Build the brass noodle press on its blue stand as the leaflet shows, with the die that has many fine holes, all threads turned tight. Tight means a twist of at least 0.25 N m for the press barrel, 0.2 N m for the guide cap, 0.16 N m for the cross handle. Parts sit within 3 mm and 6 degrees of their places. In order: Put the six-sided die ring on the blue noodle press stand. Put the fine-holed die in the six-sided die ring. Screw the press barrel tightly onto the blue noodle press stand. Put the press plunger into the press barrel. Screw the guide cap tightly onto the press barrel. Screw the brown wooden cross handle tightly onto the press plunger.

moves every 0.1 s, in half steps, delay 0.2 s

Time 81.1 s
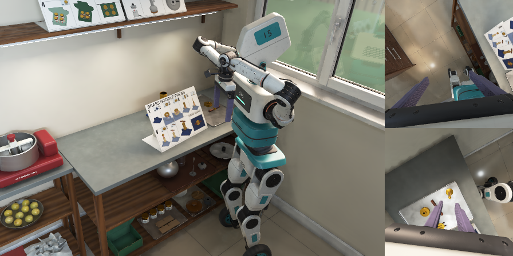C532 R585757799500600500508500400038e523667763 L546696601500600500467500594128e602645554

hold
hold
R498518502
R498540500
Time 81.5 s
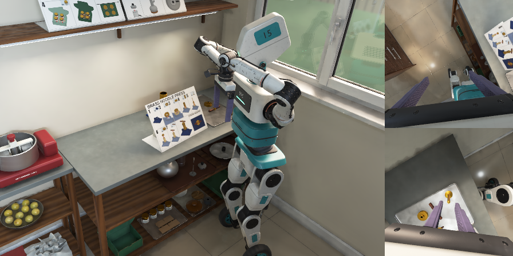C532 R586762798500600500508500400038e525667765 L545696600500600500467500594128e602644554

R500556500
R500562500
R500554500
R500538500
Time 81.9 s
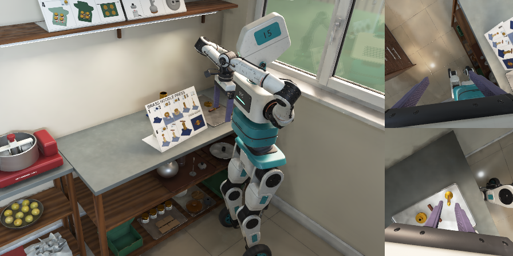C532 R586770798500600500508500400038e526669768 L545696600500600500467500594128e602644554

R500518502
R500504500
hold
R500500500500500500462
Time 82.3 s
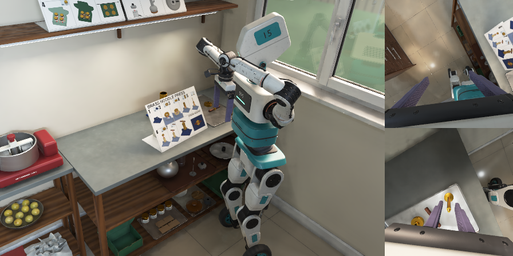C532 R586779799500600500508500400038e528671772 L545696601500600500467500594128e602644554

R500500500
hold
hold
hold
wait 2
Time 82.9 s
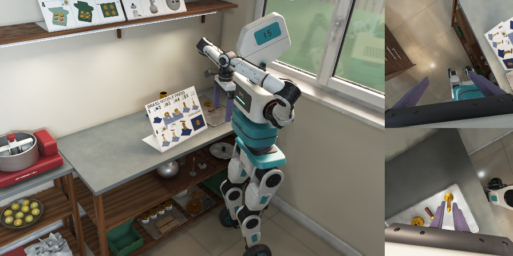C532 R586778798500600500508500400013e528671772 L545696600500600500467500594128e602644554

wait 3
R496482501
R487464502
R461456503
R430456506
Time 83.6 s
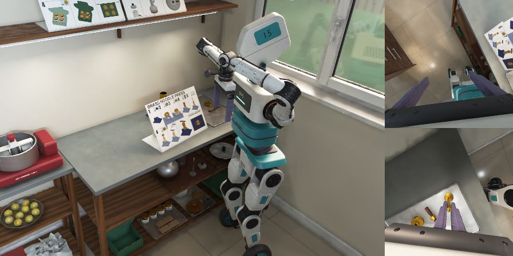C532 R585777799500600500508500400011e528670771 L545696601500600500467500594128e602644554

R411458509
R403460508
R404462506
R402462503
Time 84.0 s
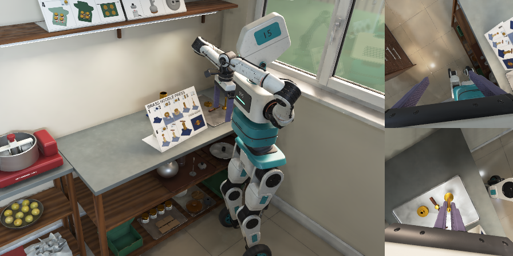C532 R572768800501600500508500400011e520666758 L545696601500600500467500594128e602644554

R403462499e479490431
R403460499
R403460497
R403462496
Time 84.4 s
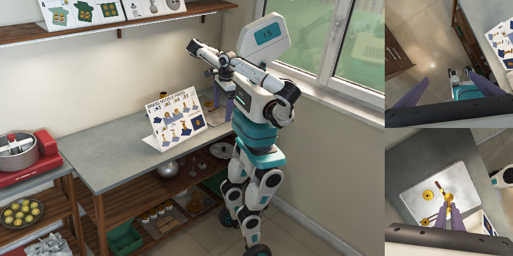C532 R550760800501600500508500400011e513664741 L545696601500600500467500594128e602644554

R404462492e492500452
R404460490e495498457
R404460490e495502461
R405462488e495504469
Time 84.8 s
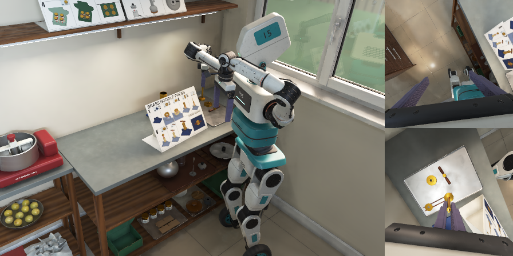C532 R529751799501600500508500400011e510665729 L545696601500600500467500594128e602645554

R405462486e497504473
R405460484e498502477
R406462480e499502484
R404462477e498504487
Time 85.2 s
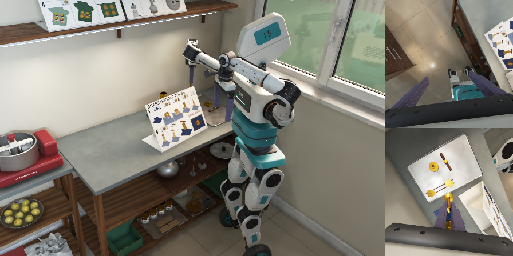C532 R508743796501600500508500400011e509666722 L545696601500600500467500594128e602644554

R406462478e499504494
R407460476e500502500
R409460474e501502504
R411466473e500504510
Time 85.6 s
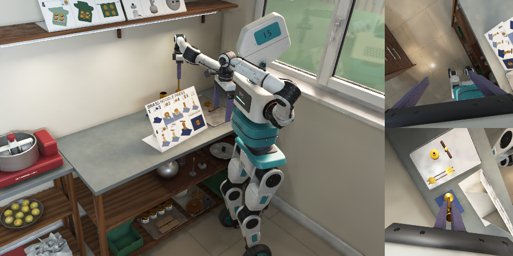C532 R487735791501600500508500400011e508667719 L545696601500600500467500594128e602644554

R425488477e496512513
R443510480e492518509
R468524488e494516501
R489526496e494514499
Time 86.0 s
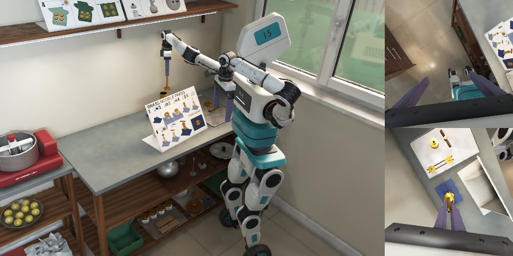C532 R468729785501600500508500400011e507669722 L545696600500600500467500594128e602644554

R498516500e498506498
hold
hold
hold
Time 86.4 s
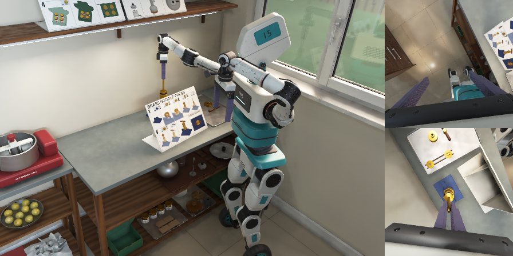C532 R464734784500600500508500400011e506672722 L545696601500600500467500594128e602645554

R500498500
R500500500
R500506500
R500508500
R500506500
R500504500
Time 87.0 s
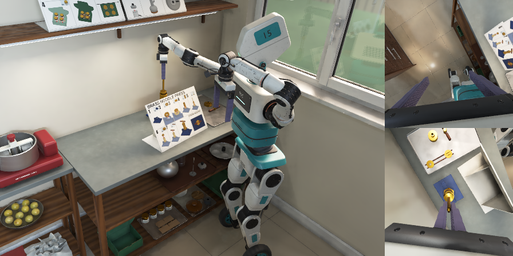C532 R464735784500600500508500400011e506672722 L545696601500600500467500594128e602645554

R502504500
R500504500
R500504500
R500504500
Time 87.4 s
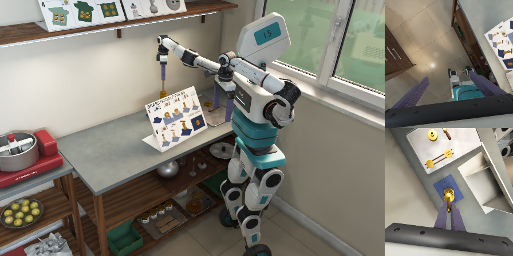C532 R464736784500600500508500400011e506673722 L545696601500600500467500594128e602645554

R500500500500500502500
hold
hold
R500498498
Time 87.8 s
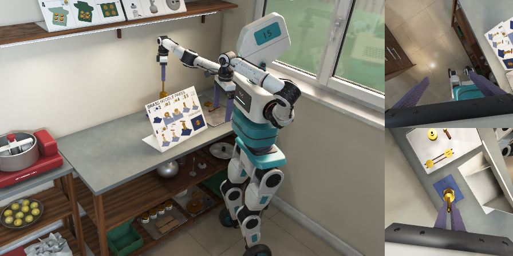C532 R463737784500600500508500400011e505673722 L545696601500600500467500594128e602645554

hold
R500498500
R500508500
R500526500
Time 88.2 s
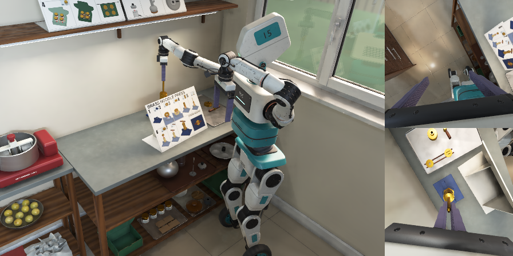C532 R464737784500600500508500400011e506673721 L545696601500600500467500594128e602645554

R500544500
R500556500
R500562500e493526495
R500564500e494522497
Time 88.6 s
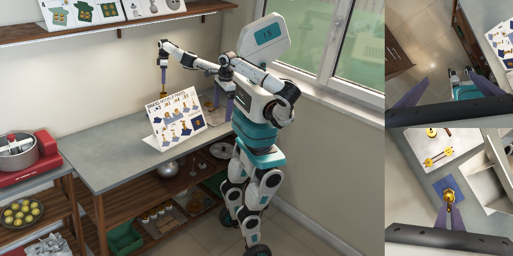C532 R464745784500600500508500400011e505676721 L545696601500600500467500594128e602645554

R500556500
R500542500
R500526500500500500527
R500512498
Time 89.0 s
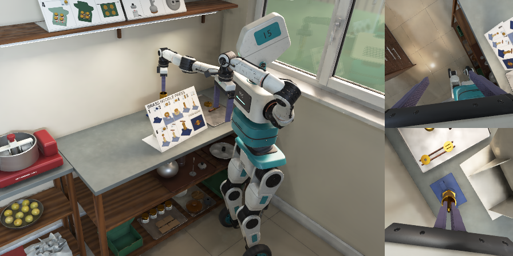C532 R464758784500600500509500400011e503682720 L545696601500600500467500594128e602644554

hold
hold
hold
hold
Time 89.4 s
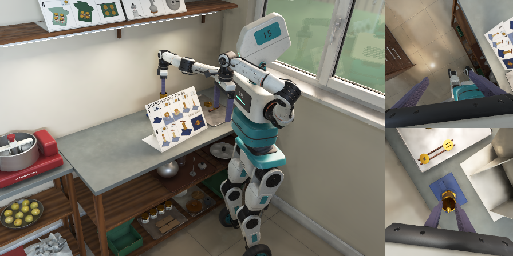C532 R464760784500600500509500400038e502684720 L545696600500600500467500594128e602644554

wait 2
R500482500
R500458502
R500432500
R506416503500498500540e511458506
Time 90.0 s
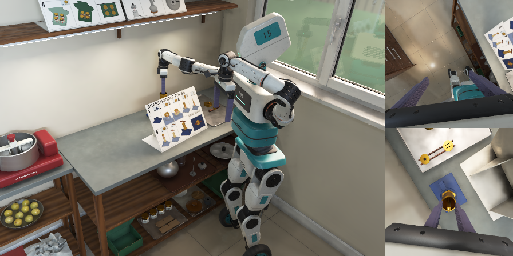C532 R464758784500600500509500400038e503683720 L545696601500600500467500594128e602645554

R524424512500490500540e513456504
R549450525500480500540e513460506
R565492536500466500531e509474508
R576526543500456500500e506486511
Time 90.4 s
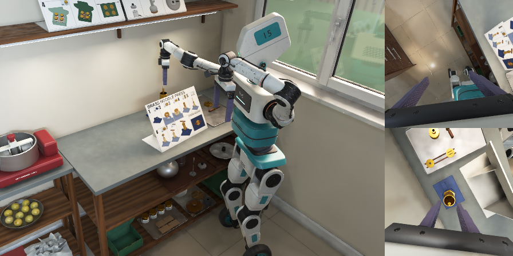C532 R467742786499600500514500401061e505675721 L545696600500600500467500594128e602644554

R582544545500448498500e503494519
R580550542500442498500e504494525
R580550544500438498500e505496531
R582550545500434500500e507494540
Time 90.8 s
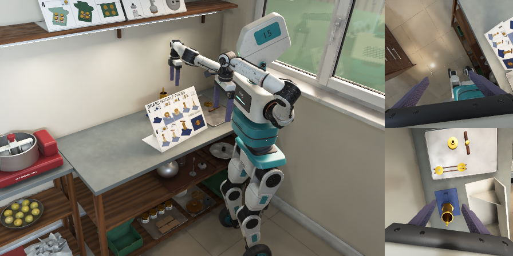C532 R484747795499600500547500412082e506671723 L545696601500600500467500594128e602644554

R582550545500432500500e511490544
R582550543502430500500e514490551
R580550542502428500500e517492556
R580548544502430498500e522494563
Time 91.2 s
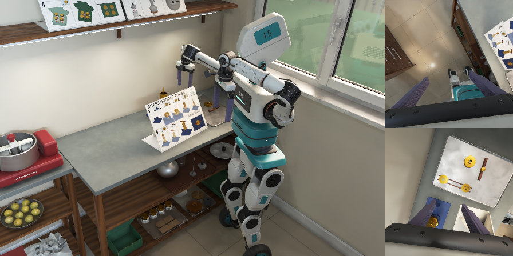C532 R502759805499600499584500446082e508669732 L545696601500600500467500594128e602644554

R580548544500432498500e525496567
R580550544500434498500e529500570
R582550545502436500500
R582550543502442500500
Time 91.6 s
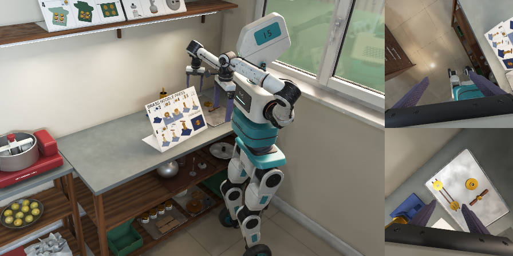C532 R519769815500600499600500495082e513668747 L545696600500600500467500594128e602645554

R582548543500448500500
R578548544500454498500
R563552535502466498500
R545554524502480500500e533522546
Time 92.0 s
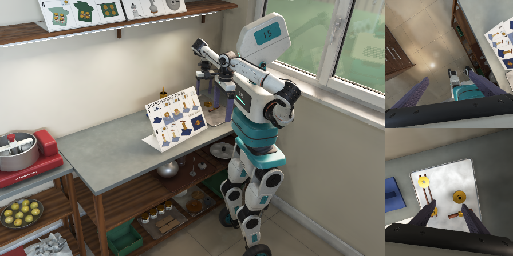C532 R537781824500600499593501537082e521670763 L545696600500600500467500594128e602644554

R522546512502490500500
R505534505
R500518500
hold
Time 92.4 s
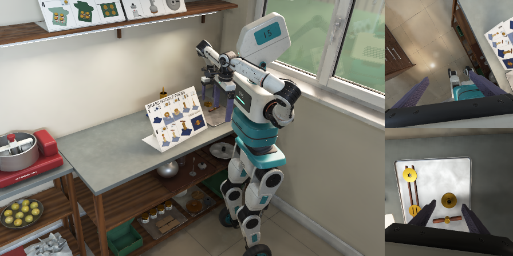C532 R545791829500600499586501550082e528675774 L546696601500600500467500594128e602644554

R500498500
hold
hold
R500500500
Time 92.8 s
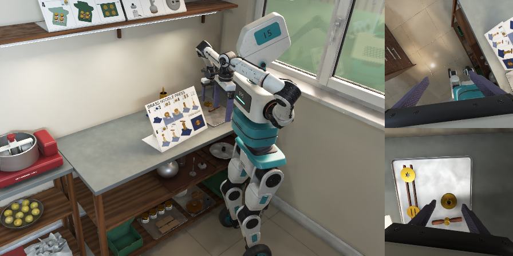C532 R546793829500600500587500550082e528677774 L545696600500600500467500594128e602644554

R500508500
R500520500
R500532500
R500542502
R500542500
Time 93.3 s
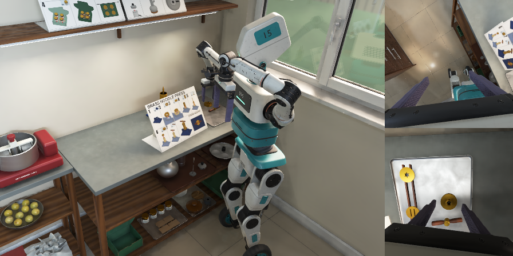C532 R546795829500600500587500550082e528678775 L545696600500600500467500594128e602644554

R500532500
R500518500
R500508500
hold
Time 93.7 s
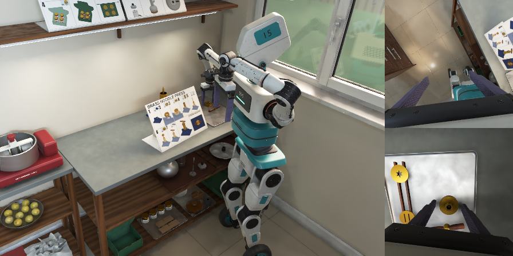C532 R545803829500600500587500550082e530682778 L545696601500600500467500594128e602644554

hold
R500500500500500500460
R500500500500500500460
R500500500500500500460
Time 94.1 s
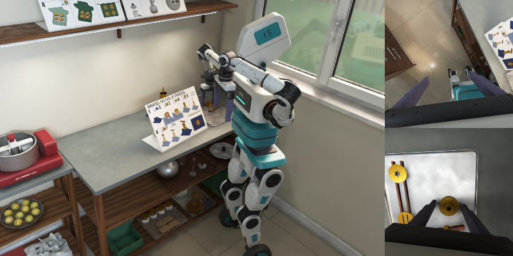C532 R545804829500600500587500550082e530683779 L545696600500600500467500594128e602644554

R500500500500500500460
R500500500500500500490
R500500500500500500490
R500500500500500500490
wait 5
R498480500
R491460494500496500500
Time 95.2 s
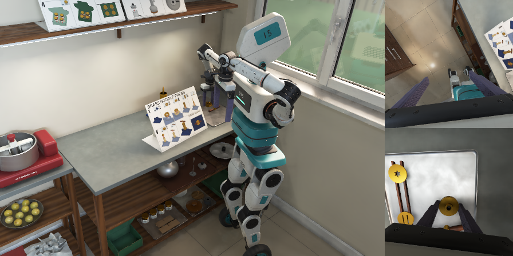C532 R545804829500600500587500550059e530683779 L545696600500600500467500594128e602644554

R467444482500484500500
R443434468500470500500e472448451
R428432459500458500500e471444442
R424434458500450500500e474448441
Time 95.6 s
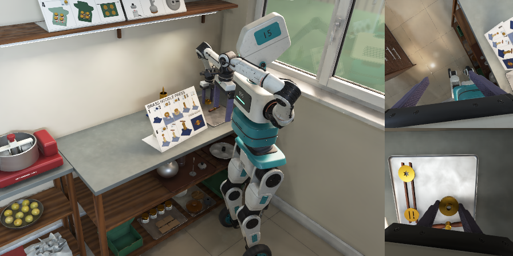C532 R542797827500600500584500554059e527678774 L545696601500600500467500594128e602644554

R422436458498444500500e480452442
R422436458498438500500e486456443
R422436458500434500500e490458441
R422434456500430500500e495458446
